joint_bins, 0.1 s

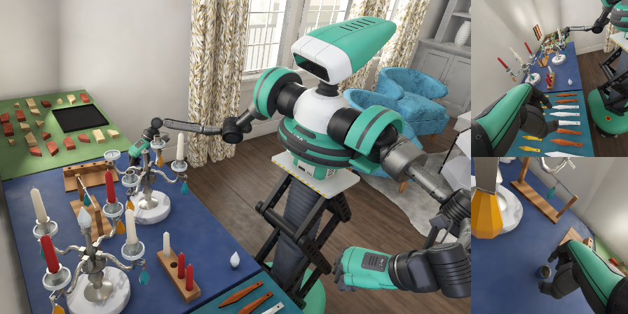R joints 5 33 32 75 49 -68 -41, 425 -571 46, -1 0 -100, 100 6 -1, 27, tips 15 17 124, 15 76 125, 6 44 74, -10 40 66, -21 39 60. L joints 56 77 -36 78 123 -102 -54, 399 421 348, -23 -17 -96, -40 91 -6, 14, tips 16 -26 124, 15 -67 125, 6 -43 74, -10 -40 66, -21 -39 59. Torso joints 342. Base. Camera 897 590 891, -56 -64 -52, -78 62 9

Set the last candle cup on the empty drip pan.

128 128 128 126 128 129 127 73 128 128 128 128 128 128 128 128 128 128 128 128 128 128 128 128 128 128 128 128 128 128 35 128 128 128 128 128 128 128 128 128 128 128 128 128 128 128 128 128 128 128
